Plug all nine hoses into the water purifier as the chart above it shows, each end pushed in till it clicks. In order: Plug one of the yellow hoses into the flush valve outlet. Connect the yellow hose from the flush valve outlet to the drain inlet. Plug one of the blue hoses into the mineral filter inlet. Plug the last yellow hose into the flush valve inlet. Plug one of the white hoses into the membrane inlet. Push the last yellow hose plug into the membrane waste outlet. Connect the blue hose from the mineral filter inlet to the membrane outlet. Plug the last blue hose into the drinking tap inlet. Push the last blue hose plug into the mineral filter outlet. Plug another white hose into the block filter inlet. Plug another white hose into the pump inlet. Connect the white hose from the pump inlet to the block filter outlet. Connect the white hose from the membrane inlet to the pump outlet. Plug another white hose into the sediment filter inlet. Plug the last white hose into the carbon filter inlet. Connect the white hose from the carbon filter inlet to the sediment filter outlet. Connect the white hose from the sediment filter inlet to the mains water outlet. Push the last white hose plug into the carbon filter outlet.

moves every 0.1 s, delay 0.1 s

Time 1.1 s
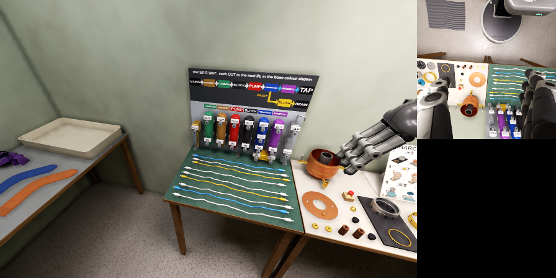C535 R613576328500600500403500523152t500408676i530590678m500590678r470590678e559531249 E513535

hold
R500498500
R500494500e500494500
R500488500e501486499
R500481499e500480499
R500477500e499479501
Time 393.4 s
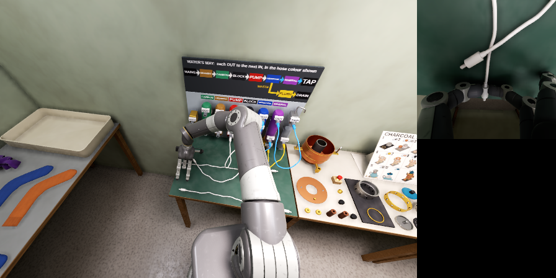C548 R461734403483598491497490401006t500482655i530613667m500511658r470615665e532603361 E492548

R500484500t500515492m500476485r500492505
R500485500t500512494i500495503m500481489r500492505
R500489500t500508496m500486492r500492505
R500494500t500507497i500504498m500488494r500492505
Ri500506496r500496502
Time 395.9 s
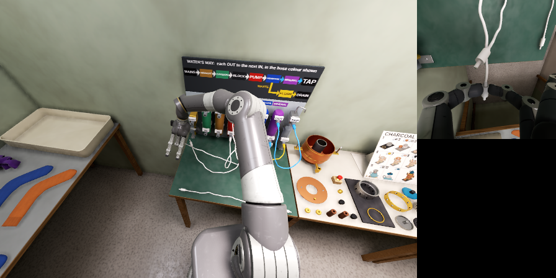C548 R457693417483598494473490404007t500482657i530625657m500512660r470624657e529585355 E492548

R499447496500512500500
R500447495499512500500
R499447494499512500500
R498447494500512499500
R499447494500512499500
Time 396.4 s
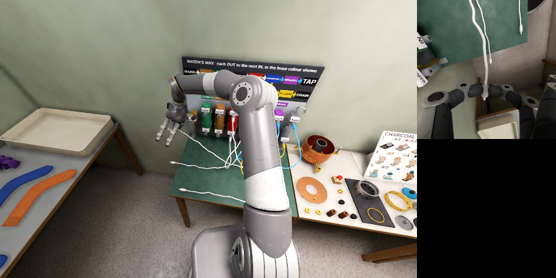C548 R456664414483598498451490413007t500482657i530625657m500512660r470625657e530568346 E492548

R499447494499512500500
R499448494499513500500e500480483
R499448494499513500500
R499447494500512500500
R500447494500512500500
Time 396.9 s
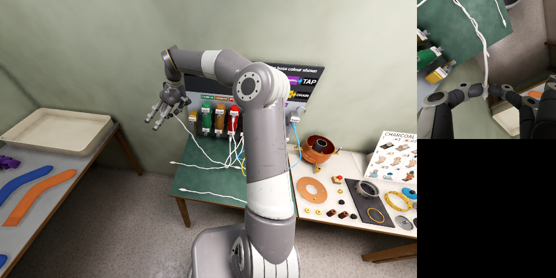C548 R456634411483598502431489428007t500482657i530625657m500512660r470624657e530554335 E492548

R502448493499512500500
R509451491499512499500
R518454490500511499500
R531462487500510500500
R541472485499508500500
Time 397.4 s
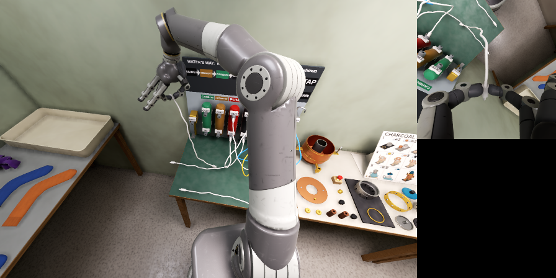C548 R461607407484598506417490445007t500482657i530625657m500512660r470625657e529544323 E492548

R547480485499506500500
R549486484499504500500
R550488484499504499500
R550488484499505499500
R550488485499505499500
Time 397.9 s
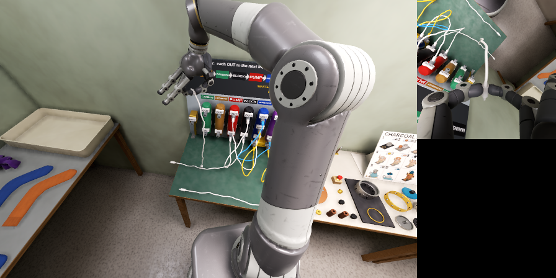C548 R487597398484598508412489454007t500482657i530625657m500512660r470624657e538533305 E492548

R550488484499504499500
R550488484499504499500
R550488485500504500500
R551488485500504500500
R551489484499505499500
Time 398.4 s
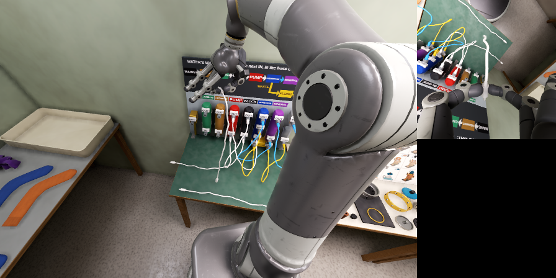C548 R515590389484598510408489462007t500482657i530625657m500512660r470625657e539527286 E492548

R550494486499505499500
R544502490499504499500
R518519501
R490536513499499499500
R473543519
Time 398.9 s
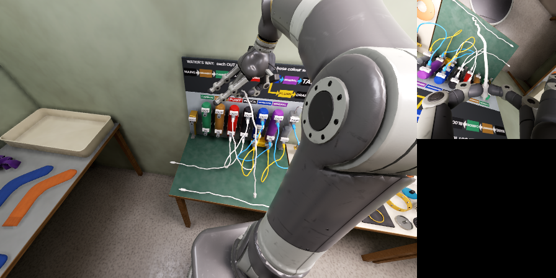C548 R533593386485598510406489468007t500482657i530625657m500512660r470624657e537526280 E492548

R469542520500498500500
R469540518500497500500
R468539518501497500500e511508528
R467540519501497500500
R468540519501497500500
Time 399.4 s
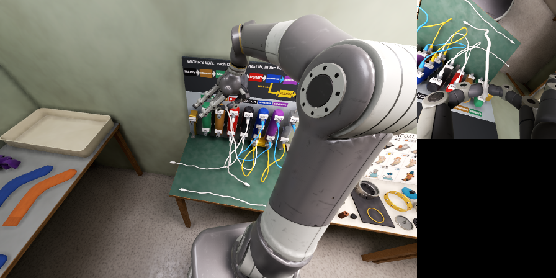C548 R516616396486599508407490464007t500482657i530625657m500512660r470624657e543529293 E492548

R468540518501497500500
R469541518
R472543518
R475545518
R478546517501501501500
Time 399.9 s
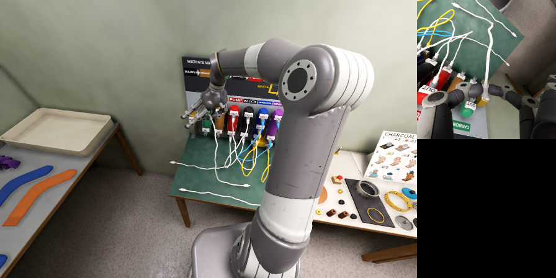C548 R501639406486599508408490461007t500482657i530625657m500512660r470624657e545537312 E492548

R480547516501502501500
R482548516501503500500
R483549516501503500500
R484550516501503500500
R486550516501504501500
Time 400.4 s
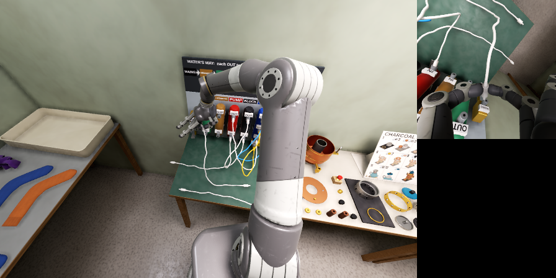C548 R491665414486599508407490466007t500482657i530625657m500512660r470624657e542550330 E492548

R489550515501506501500
R496550515501508501500
R509548514500511501500
R523544512499515502500
R534537509499517503500
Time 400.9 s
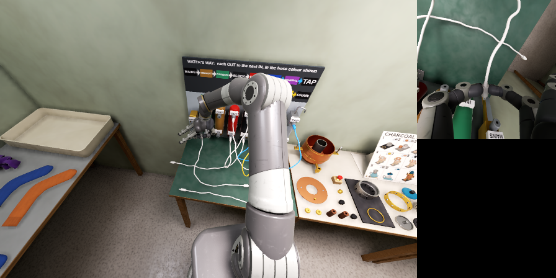C548 R491692422486599509402488481007t500482657i530625657m500512660r470624657e538565344 E492548

R540531507499518503500
R542528506499518503500
R541526508498517503500
R527519512499510502500
R512510514500504500500
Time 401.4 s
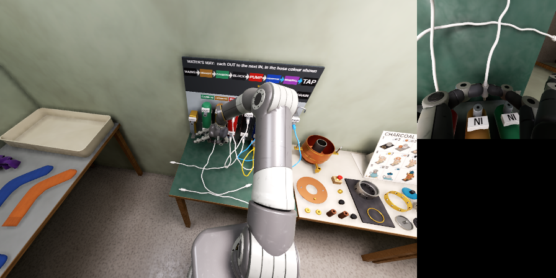C548 R511708427484598511403483514007t500482657i530625657m500512660r470624657e546574349 E492548

R503505510
R501502505500500500500
hold
R501500501
hold
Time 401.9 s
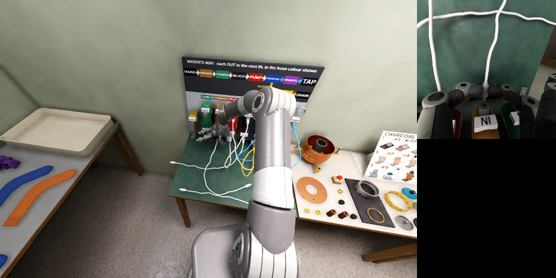C548 R513710431484598511403482516007t500482657i530625657m500512660r470624657e548579351 E492548

hold
hold
R501498503500500504500
R502496507500501507500
R503497509
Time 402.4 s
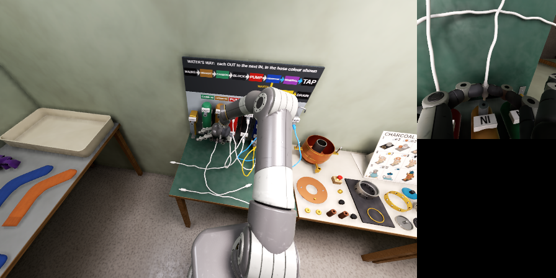C548 R514710432481597511404479516007t500482657i530625657m500512660r470624657e550579352 E492548

R502499507500500502500
R499501505
R500503504
R501503503
R500502503
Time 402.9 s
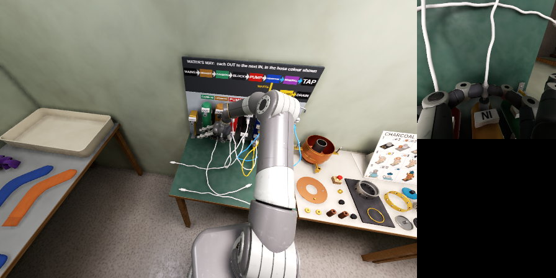C548 R514710435477597511404476516007t500482657i530625657m500512660r470624657e552583353 E492548

R500500503
R500499502
hold
hold
hold
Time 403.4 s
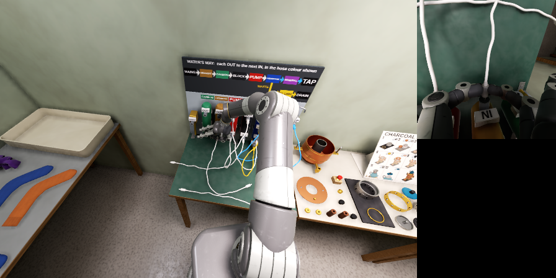C548 R514710436477597511404476516007t500482657i530625657m500512660r470624657e552584353 E492548

R501499502
R501499503
R501499504
R502499505
R502499507
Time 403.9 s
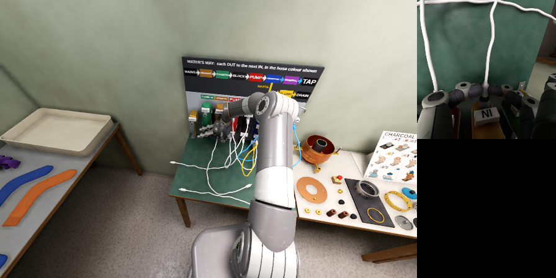C548 R514710437477597511404476516007t500482657i530625657m500512660r470624657e552584353 E492548

R503498508
hold
hold
hold
hold
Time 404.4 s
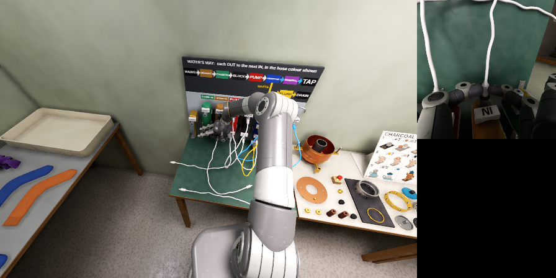C548 R514710438477597511404476516007t500482657i530625657m500512660r470624657e552585354 E492548

hold
hold
R501500502t500504498i500501499m500493497r500501499
R500500500502501500500t500499500i500501500m500499500r500501500
R500503497507502499500t500498500m500501500
R499505494512503498500t500497500m500503500
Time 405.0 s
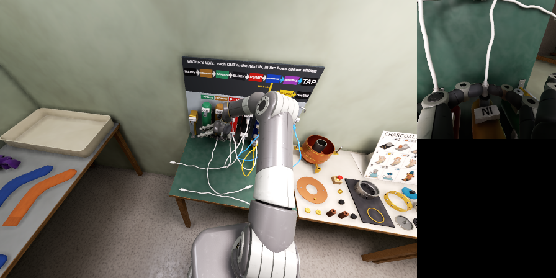C548 R514710438478597514404476517008t500481657i530624658m500512660r470624657e552584353 E492548

R498506491514503497500t500496500i500501499m500504500r500501500
R498507491514503497500t500494501m500508500
R499504495509502499500t500497500m500508499
R500501498503501500500t500499501m500505500
Rm500501500
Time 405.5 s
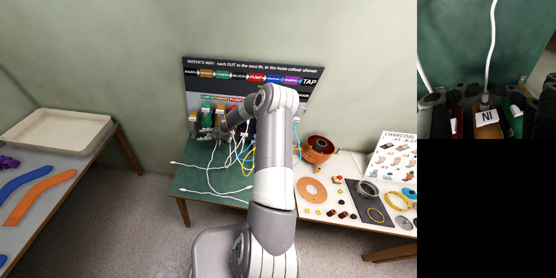C548 R514712435482592534404475516022t500476657i530623659m500521660r470624658e548575349 E492548

hold
Rt500501500i500503497
hold
Rt500505500i500502498m500495500
hold
Rt500504500m500495500
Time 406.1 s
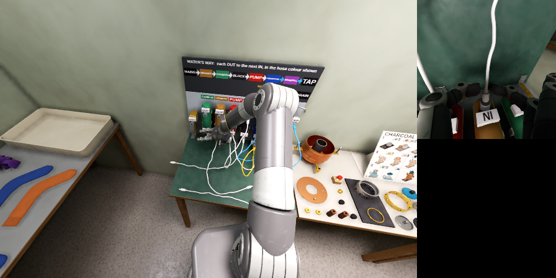C548 R514712435482592534404476516019t500477658i530622659m500520660r470623658e547575349 E492548

Rt500504500m500495500
Rm500496500
Rt500504500
Rt500502498m500496498
Rt500506495i500499501m500488493r500497502
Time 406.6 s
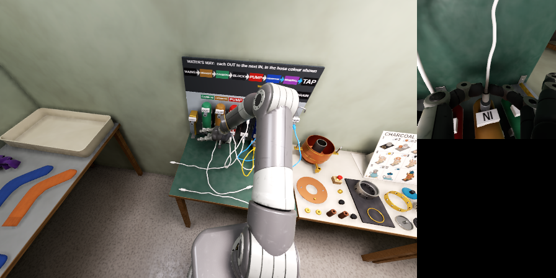C548 R514712435482592534404476516008t500482658i530622660m500514660r470623658e547575349 E492548

Ri500494505m500487493r500492506
Rt500506497i500491507r500491508
R501499502t500507497i500491507m500489495r500494505
R501498504i500492505m500488494r500496502
R502497507t500508497i500494504r500496503
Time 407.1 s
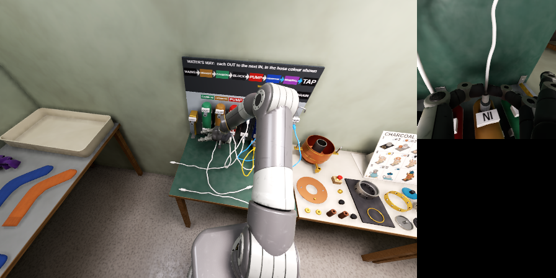C548 R514712435482592534404476516002t500484656i530614666m500510658r470612667e547575349 E492548

R503497510i500495503r500495503
R505497513i500493504m500488494r500494503
R506496515t500506497m500489495r500497502
R506496516t500506498i500494503m500491496r500496502
R507494519t500505498i500495502m500492496r500495502
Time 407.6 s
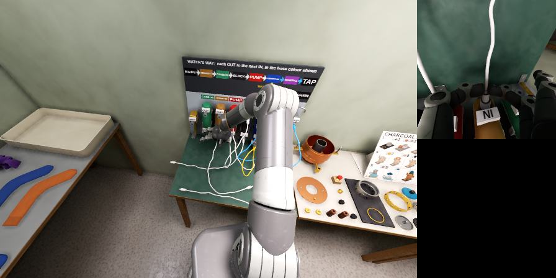C548 R514712437482593533404476517002t500485657i530603672m500511659r470605672e549576350 E492548

R508494521t500504498i500495502m500493497r500497501
Ri500495502r500496502
R506495515i500496502m500492497r500495502
R503497506t500505498m500490496
R501499500t500506498m500489496
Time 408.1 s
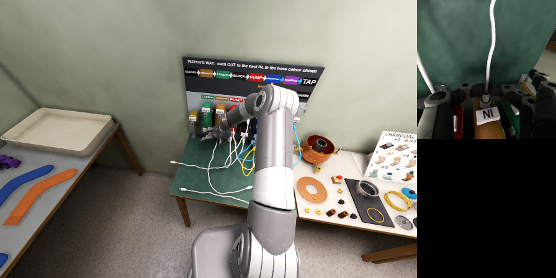C548 R515712438482593534404476517003t500485657i530596676m500512659r470599675e549576351 E492548

R499499498r500496502
R500500497t500505498m500491496
Rt500504498m500493497
R499501498t500503498m500494497
Rt500503499i500503498m500495498r500501500
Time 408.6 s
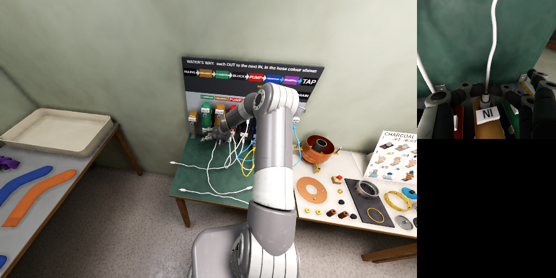C548 R514712436482592535404475516003t500485658i530595676m500511660r470597675e548574349 E492548

Rt500502499i500508496m500496498r500505497
Ri500511494m500497499r500509495
Ri500512493r500511494
Rt500501499i500510494m500499499r500509495
Rt500497499i500511493m500504499r500511493
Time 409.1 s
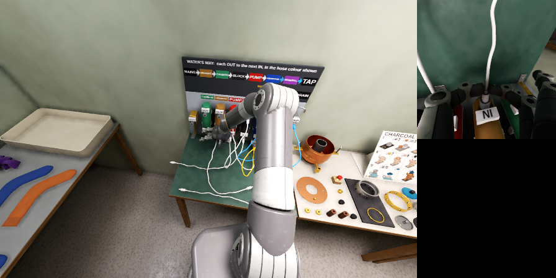C548 R514712436482592534404476516004t500484658i530605671m500511661r470606671e547575349 E492548

R500500498t500493500i500514490m500509499r500514489
Rt500492501i500513490m500510500r500513489
Rt500494500i500509493
hold
Rm500502500r500502499
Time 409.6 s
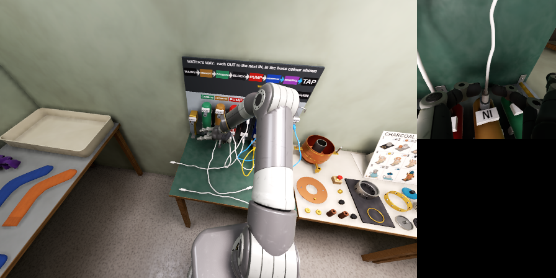C548 R514712435482592534404476516020t500477658i530623658m500521660r470623658e548574349 E492548

Rt500499500
hold
hold
R500495496500499500500
R498485489500498500500
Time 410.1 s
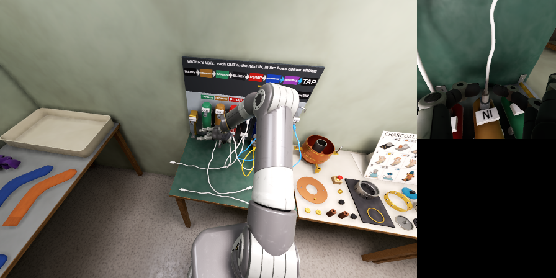C548 R514712435482592534404476516024t500476658i530625657m500523660r470625657e547574349 E492548

R491481482500494499500
R478486478499487499500
R471493476498483499500
R471495476498482499500
R473496475499482498500
